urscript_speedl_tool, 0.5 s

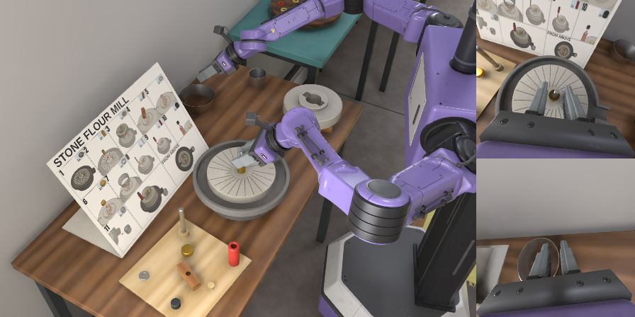R -111 993 1315, -77 64 4, 25 24 94, 22. L 10 929 891, -64 72 25, 36 -1 93, 32. Camera 1065, 0 72 69, 100 0 0

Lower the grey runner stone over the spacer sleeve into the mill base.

speedl(in_tool([0.000, 0.000, 0.000, 0.00, 0.00, 0.00]), a=5) # right
rq_move(196) # right
speedl(in_tool([0.036, 0.162, -0.094, -0.21, -0.09, 0.27]), a=5) # left
rq_move(60) # left
